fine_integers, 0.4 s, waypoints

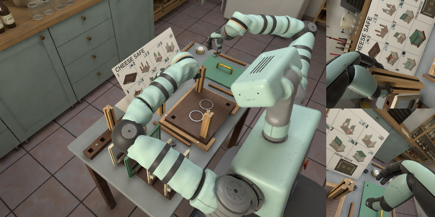R 461 -343 277, 0 0 -100, 91 -42 0, 41, tips 13 13 104, 20 66 105, 5 66 105. L 503 -9 258, 8 25 -97, -94 33 1, 23, tips 13 -22 104, 20 -58 105, 6 -58 105. Base. Camera 94 503 917, 40 -52 -76, -79 -61 0
46062,-34332,27691,-26467,-16840,0,4065,1280,1267,10413,1995,6573,10530,514,6613,10529,50342,-887,25833,-16938,23859,2348,2338,1267,-2201,10421,1975,-5779,10549,555,-5818,10481,0,0,0

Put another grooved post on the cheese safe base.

46023,-34342,27731,-26443,-16903,28,4011,1292,1214,10414,1993,6645,10524,514,6645,10526,49028,-7877,19113,-20431,21202,2677,897,1364,-3532,10111,1886,-5056,10410,528,-5198,10288,21,32,-2
